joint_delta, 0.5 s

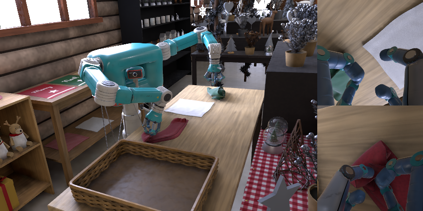R joints 77 38 -84 103 89 -100 23, 364 -187 836, -22 -37 -90, 48 76 -43, 8, tips 0 -1 118, 19 0 91, 0 19 123, -19 0 91. L joints 78 95 -78 122 -81 78 -23, 370 394 952, 0 0 -100, 40 -92 0, 37, tips 0 27 120, 19 0 91, 0 -23 123, -19 0 91. Torso joints 417. Base. Camera 1272 -970 1445, -67 65 -36, 71 70 -7

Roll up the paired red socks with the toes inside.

R500500500500500500500530t500477501i500500500m500509501r500500500 L500500500500500500500501t500499500i500500500m500500500r500500500 B500500500
